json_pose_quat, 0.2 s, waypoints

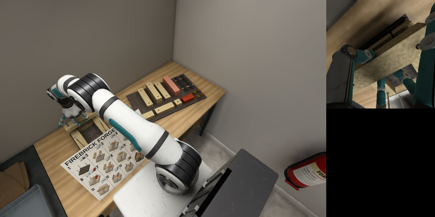R 731 148 112, 0 0 -100, -100 0 0, 47, tips 0 -31 145, 111 -37 131, 18 27 145, -18 26 146, -111 -37 131. Base. Camera -3 136 899, 43 -43 -80, -70 -71 0
{"arm": {"position": [0.731, 0.148, 0.112], "rotation": [0.003, 0.706, -0.708, 0.000], "gripper": 0.047, "thumb": [0.000, -0.031, 0.145], "index": [0.111, -0.037, 0.131], "middle": [0.018, 0.027, 0.145], "ring": [-0.018, 0.026, 0.146], "little": [-0.111, -0.037, 0.131]}, "base": [0.000, 0.000, 0.000]}

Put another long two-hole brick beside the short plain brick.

{"arm": {"position": [0.731, 0.148, 0.088], "rotation": [0.001, 0.706, -0.708, 0.001], "gripper": 0.033, "thumb": [0.000, -0.001, 0.128], "index": [0.113, -0.038, 0.128], "middle": [0.005, 0.002, 0.131], "ring": [-0.003, 0.002, 0.131]}}
